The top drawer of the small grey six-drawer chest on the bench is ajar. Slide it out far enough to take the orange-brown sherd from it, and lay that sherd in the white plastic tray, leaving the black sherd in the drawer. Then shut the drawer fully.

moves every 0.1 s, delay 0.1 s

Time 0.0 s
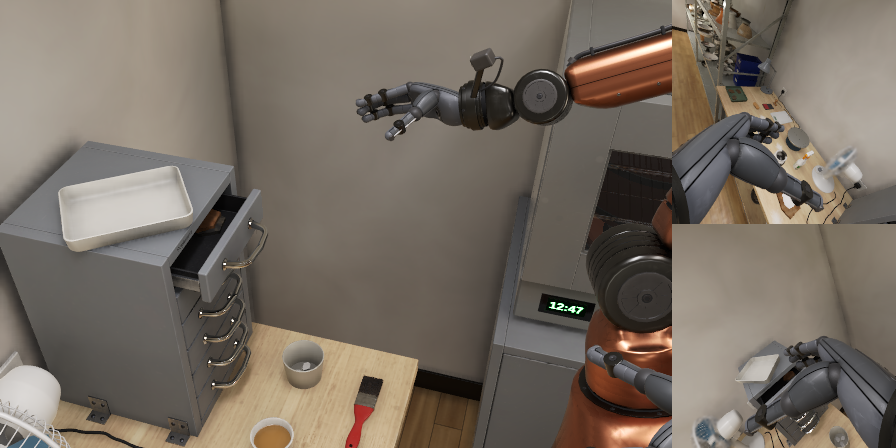C539 R514624466410527465466508594081t513490603i518589604m503590605r489590602e635590440 L543610337428537560554474580081t513510603i518411604m503411605r489410602e667588321

hold
Rm500499500
Ri498500500m500484499r500491501
Ri496500500m500463488r500464495
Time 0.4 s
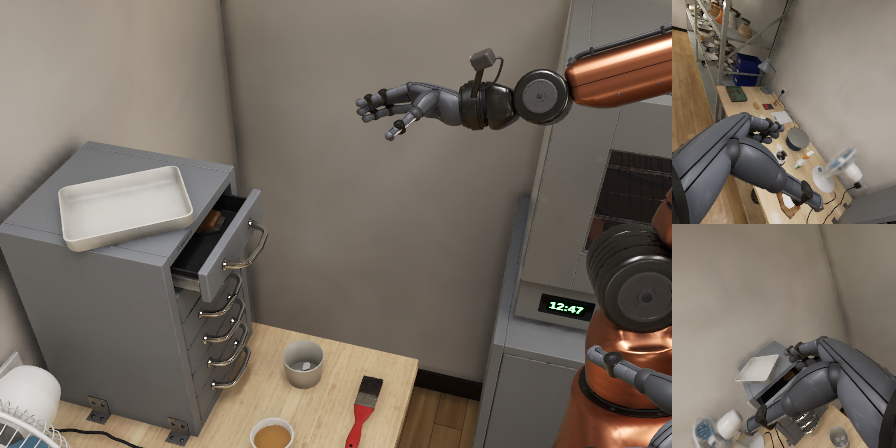C539 R514624466410527465466508594081t513490603i517589604m503585605r489588603e635590439 L543610337429537560554474580081t513510603i518411604m503411605r489410602e667588321

Ri496500500m501453468r502447473
Ri497500500m502465463r502458456
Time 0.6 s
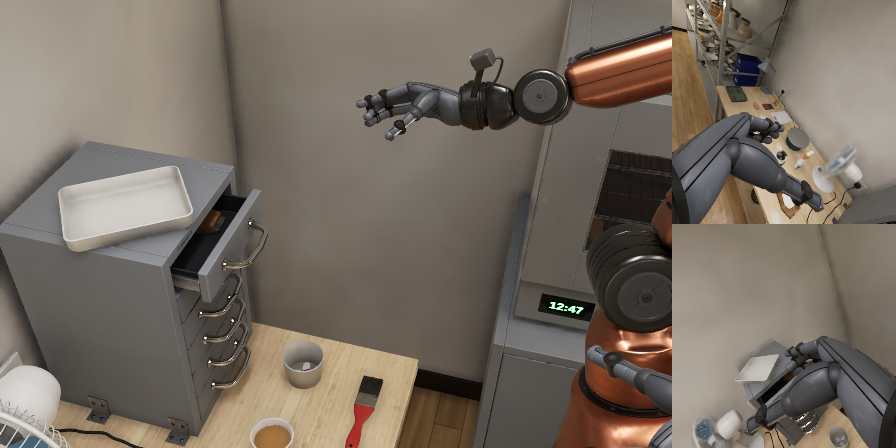C539 R514624466410527465466508594068t513490603i514589604m504552592r489553596e635590439 L543610337429537560554474580081t513510603i518411604m503411605r489410602e667588321

Rm501485474
Rm501496489r501496482
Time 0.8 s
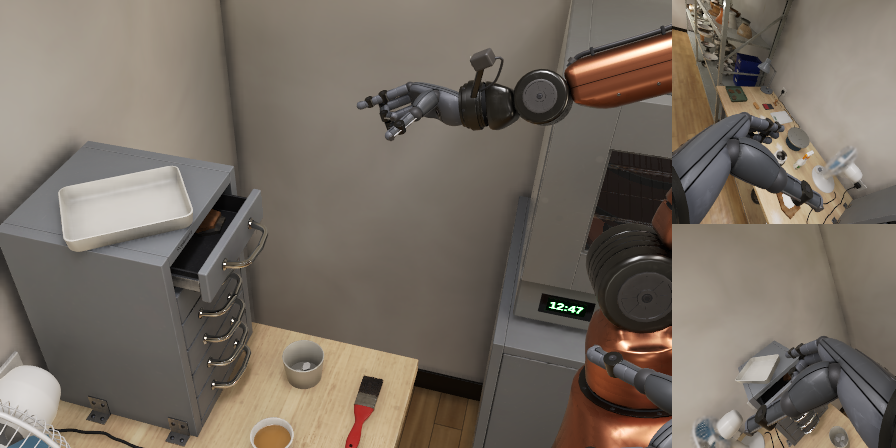C539 R514624466410527465466508594061t513490603i513589604m505537569r491534563e635590439 L543610337429537560554474580081t513510603i518411604m503411605r489410602e667588321

Rm500499495r500499494
Rt500501500i500499500m500500496r500500495
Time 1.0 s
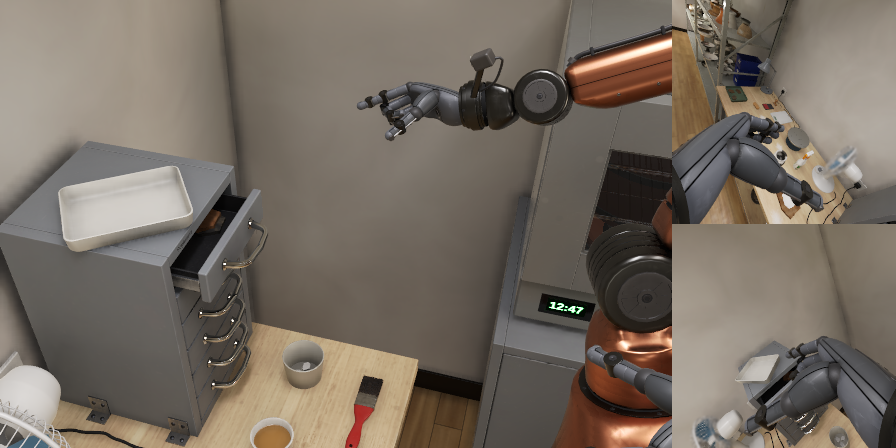C539 R514624466410527465466508594060t513489603i513589604m505536566r492533559e635590439 L543610337429537560554474580081t513510603i518411604m503411605r489410602e667588321

R498502501502499499500t500512501i500489501
R495506502506498498500t500515501i500485501r500501498
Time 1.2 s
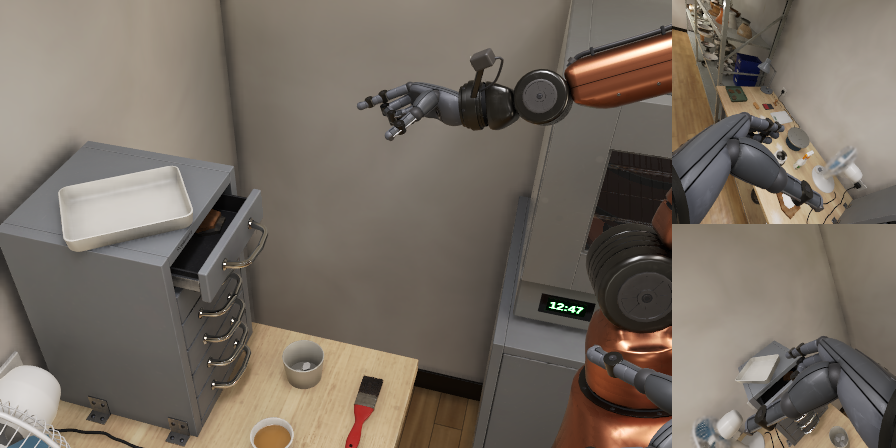C539 R514625466410528465466508594055t513493604i513585605m505537563r491533556e635589440 L543610337428537560554474580081t513510603i518411604m503411605r489410602e667588321

R491510503509496496500t500514501i500485501
R488514503512495495500t500512500i500487500
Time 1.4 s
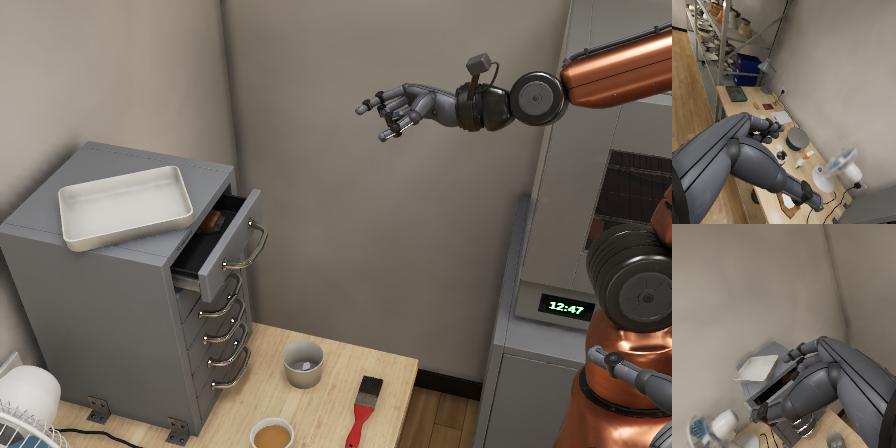C539 R512627466412533465464502593039t513503605i513574605m505537563r491534555e632589442 L544610337428537560554474580081t513510603i518411604m503411605r489410602e667588321

R487517504514494494500t500513500i500488500
R486518504515494494500t500503500i500499500
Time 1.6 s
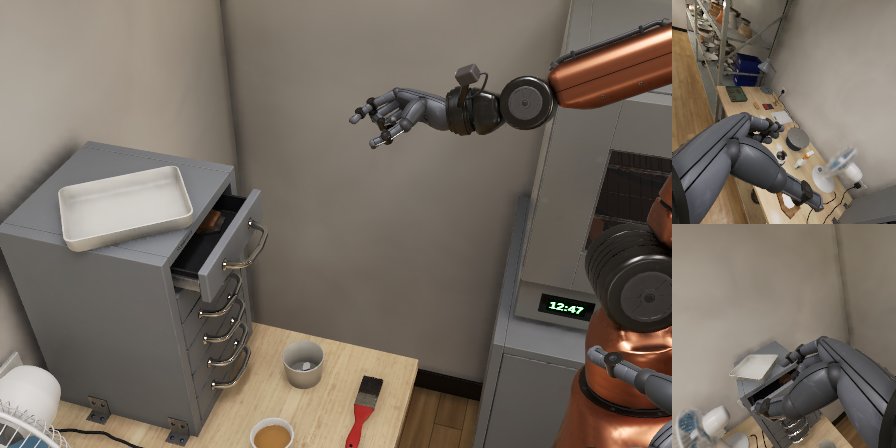C539 R509631467416540465459494591028t513511605i513566605m505537563r491534555e628588445 L543610337429537560554474580081t513510603i518411604m503411605r489410602e667588321

R485518505516494493500t501513498i501489498m500500498r500500499
R485518504517494493500t500502500i500496500m500500499r500500501
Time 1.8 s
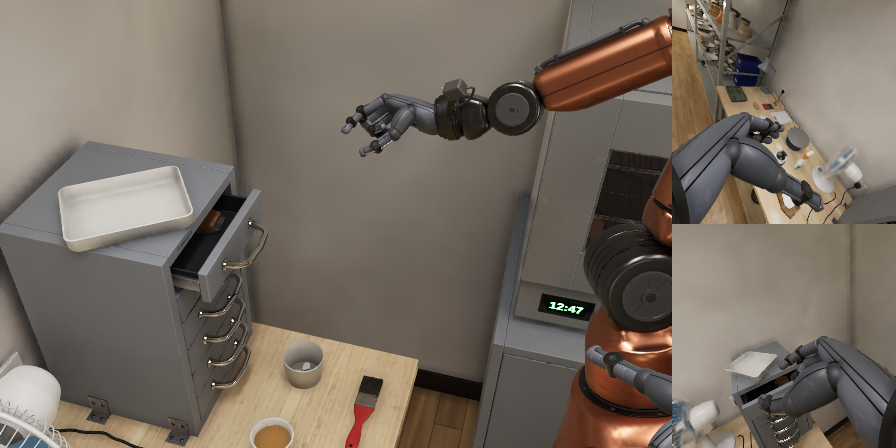C539 R506635469419549466455486588024t513514604i513564605m505537562r491534555e623586447 L543610337428537560554474580081t513510603i518411604m503411605r489410602e667588321

R485518504517493494500t500503500r500500501
R485518505516493493500t500508499i500492499r500500499
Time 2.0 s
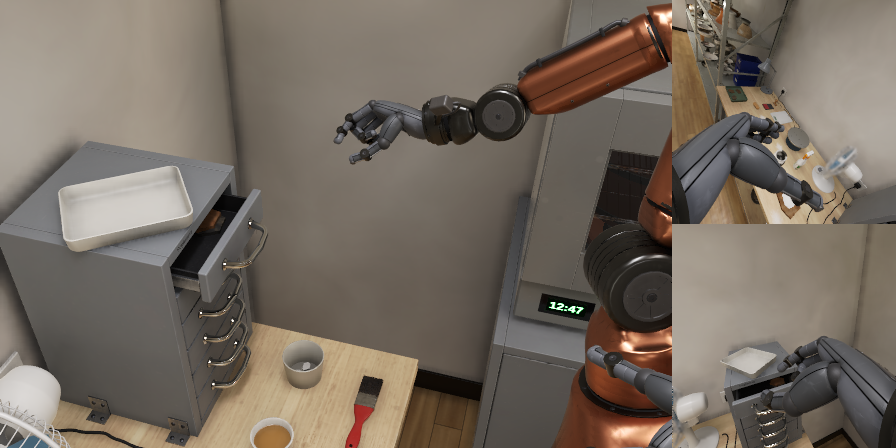C539 R503640470424557469449477583019t513517604i513561605m505537562r491534556e617585449 L543610337428537560554474580081t513510603i518411604m503411605r489410602e667588321

R486518504516494493500t502524493i503476492m500500498r500500497
R487517504516494494500t500506499i500494499m500500501r500500499
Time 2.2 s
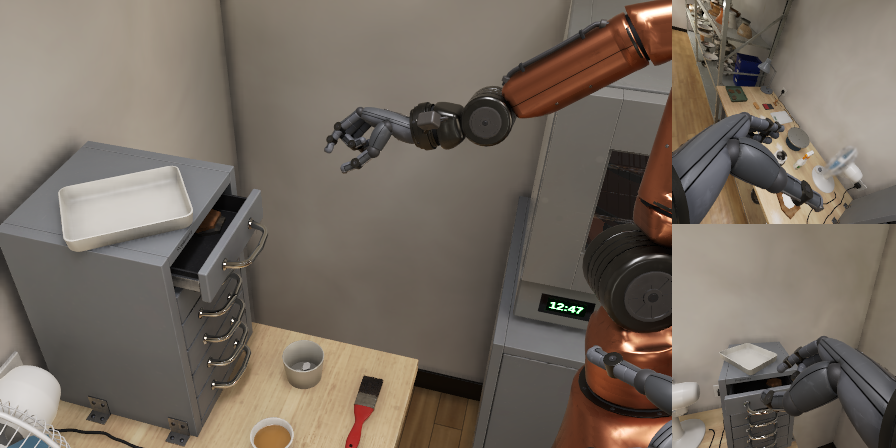C539 R501643470427563472445472579012t513521604i513556604m505537562r491534555e614584450 L543610337428537560554474580081t513510603i518411604m503411605r489410602e667588321

R487517503516494494500t499492502i498510502r500500501
R487516503516494493500
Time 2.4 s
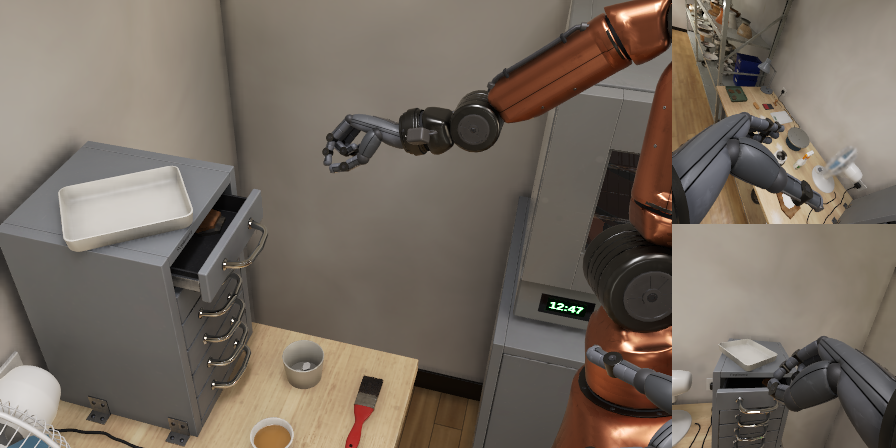C539 R497648472433571478439463570005t513527603i514552604m505537562r491534554e605583450 L543610337428537560554474580081t513510603i518411604m503411605r489410602e667588321

R487515503516494493500i499509502
R488515503516493493500
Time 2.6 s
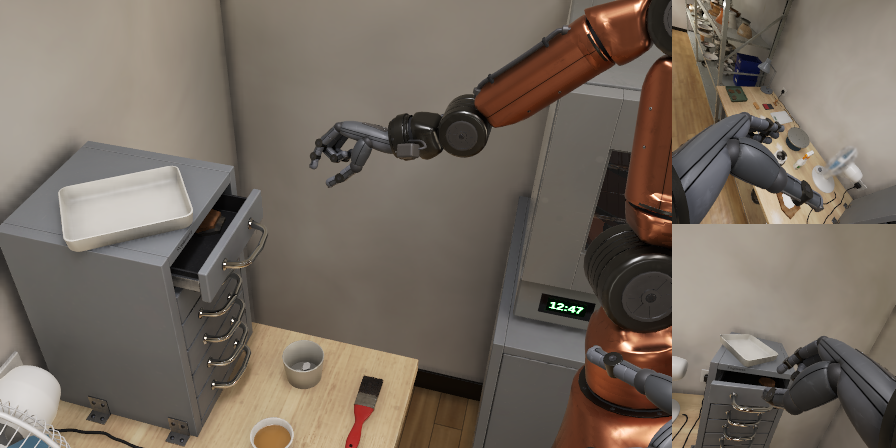C539 R495651472437575483435460564015t513520604i513559605m505537562r491534555e602582450 L543610337428537560554474580081t513510603i518411604m503411605r489410602e667588321

R489515503516493493500
R489515502516494493500
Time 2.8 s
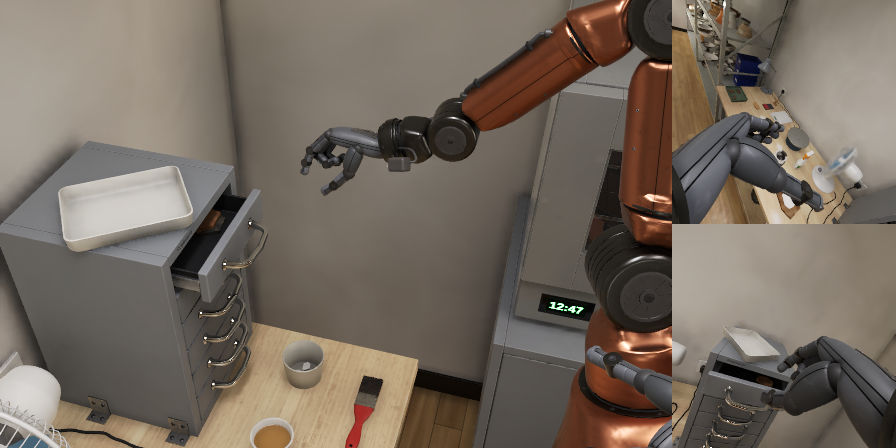C539 R492655473443582491428456553018t512518605i513561606m505537563r491534555e594582450 L543610337428537560554474580081t513510603i518411604m503411605r489410602e667588321

R489515502516494494500
R489516502515494494500
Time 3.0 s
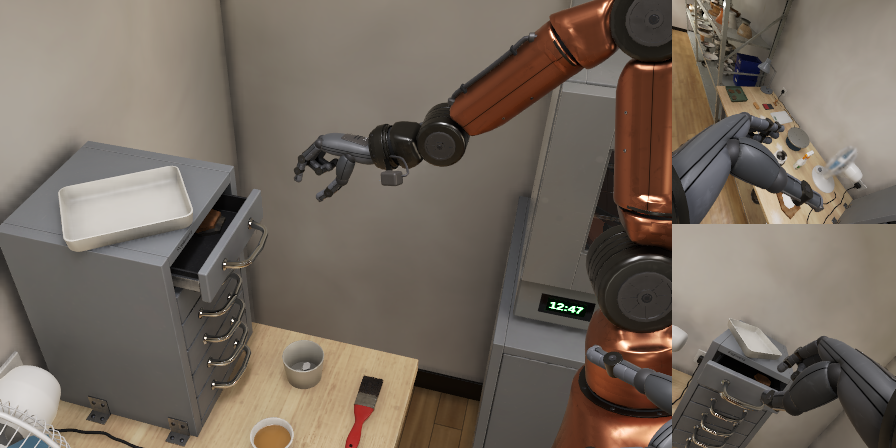C539 R490659474447585498423453544018t512518605i513561606m505537563r491534555e589582450 L543610337428537560554474580081t513510603i518411604m503411605r489410602e667588321

R484523504513495495500
R477535507510496496500
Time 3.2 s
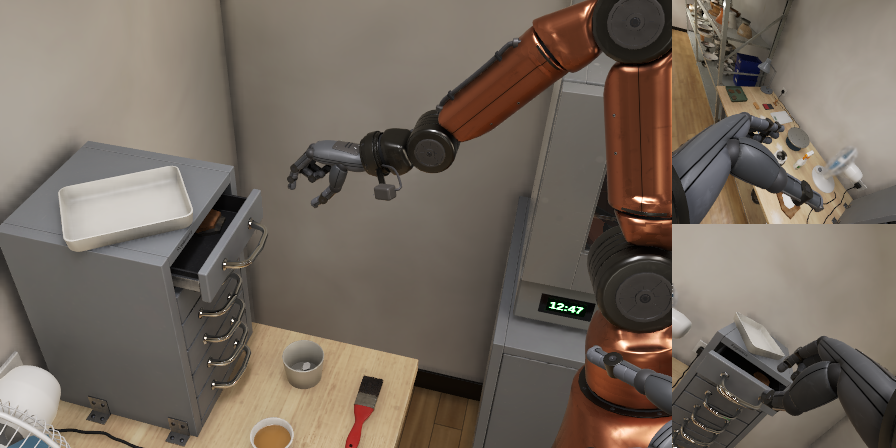C539 R487664475451587505420452536018t512518605i513561606m505537563r491534555e583584450 L544610337428537560554474580081t513510603i518411604m503411605r489410602e667588321

R474541508507497497500
R476539507506497497500
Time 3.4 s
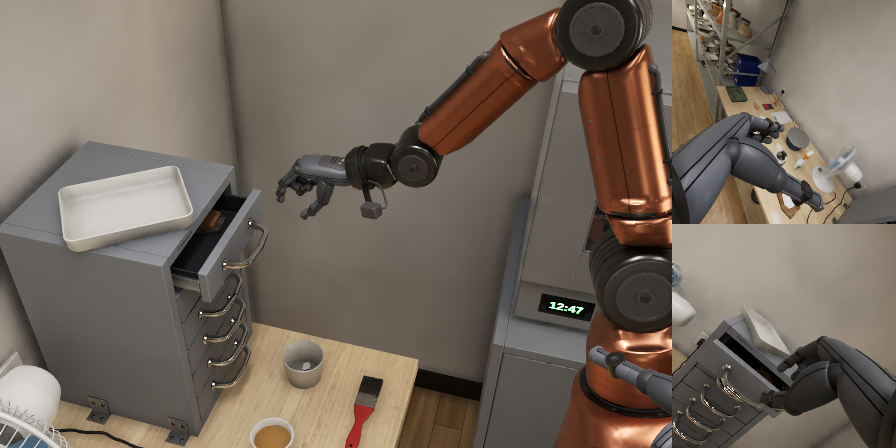C539 R481673477453588509418453532018t512518605i513561606m505537563r491534555e571587452 L544610337428537560554474580081t513510603i518411604m503411605r489410602e667588321

R481532505506498498500
R487524504505499499500
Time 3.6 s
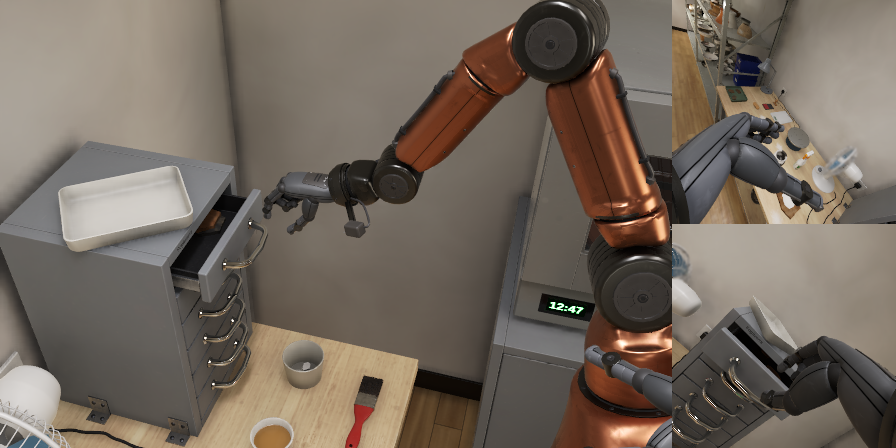C539 R477679478454588511416453528018t512518605i513561606m505537563r491534555e567589453 L543610337429537560554474580081t513510603i518411604m503411605r489410602e667588321

R494514502503499499500
R498505501
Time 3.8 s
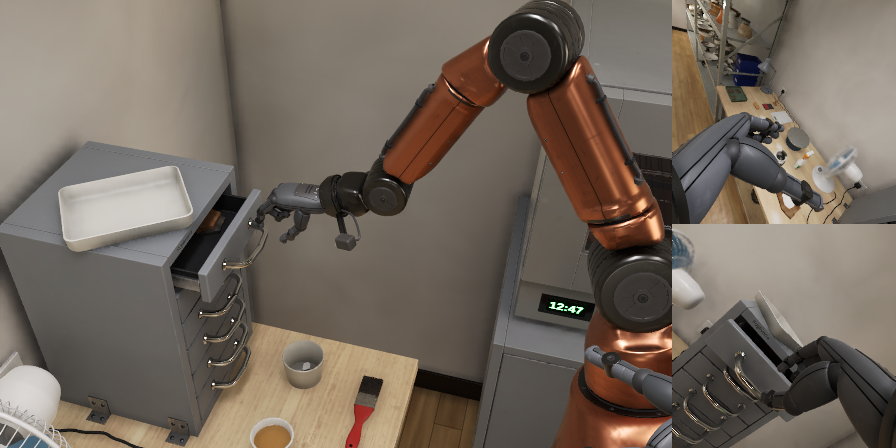C539 R475684479455588514416453526018t512518605i513561606m505537563r491534555e559594454 L543610337429537560554474580081t513510603i518411604m503411605r489410602e667588321

hold
hold
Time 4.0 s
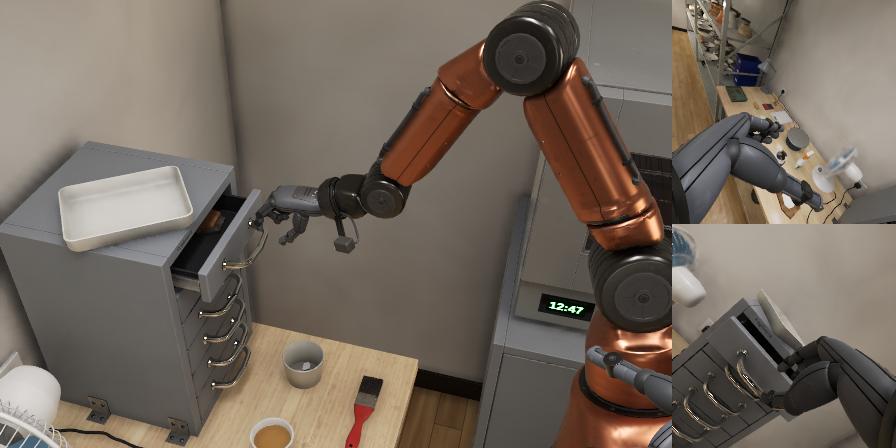C539 R474684479455588514416453526018t512518605i513561606m505537563r491534555e559594454 L543610337428537560554474580081t513510603i518411604m503411605r489410602e667588321

R500501500
R498506501
R495513503
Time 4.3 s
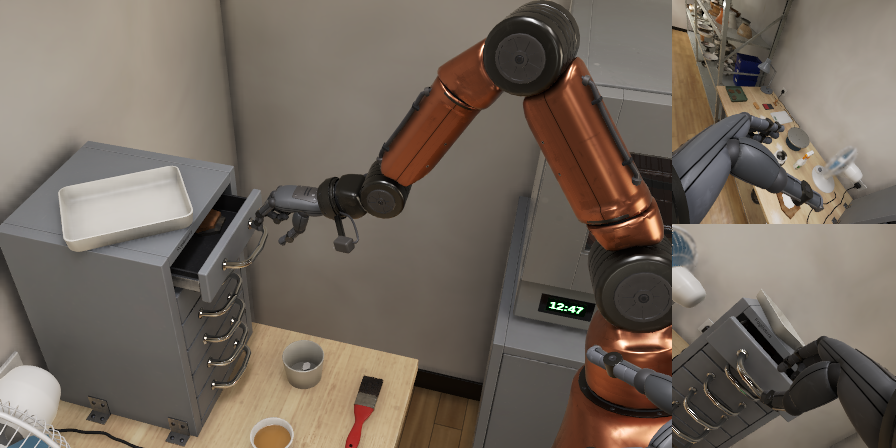C539 R474684479455588514416453526018t512518605i513561606m505537563r491534555e558594454 L543610337428537560554474580081t513510603i518411604m503411605r489410602e667588321

R492519505
R490523506
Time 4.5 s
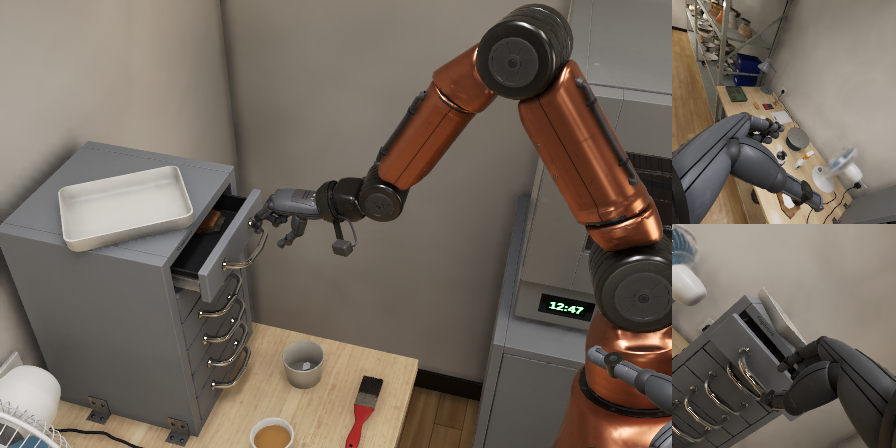C539 R473688480455588514416453526018t512518605i513561606m505537563r491534555e553597454 L544610337428537560554474580081t513510603i518411604m503411605r489410602e667588321

R491522506
R492520506
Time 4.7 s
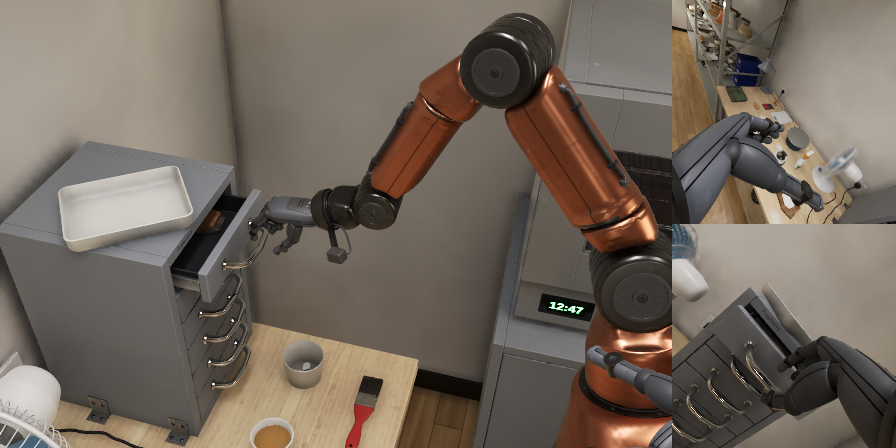C539 R470693481455588513416453526018t512518605i513561606m505537563r491534555e549601455 L543610337429537560554474580081t513510603i518411604m503411605r489410602e667588321

R494515504
R497510502
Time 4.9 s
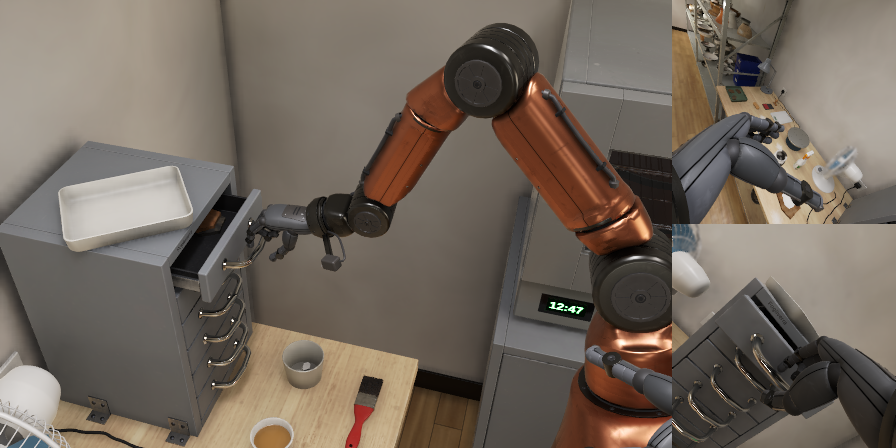C539 R469698482455588513416453526018t512518605i513561606m505537563r491534555e546604456 L543610337429537560554474580081t513510603i518411604m503411605r489410602e667588321

R504505500
R512501497500499499500
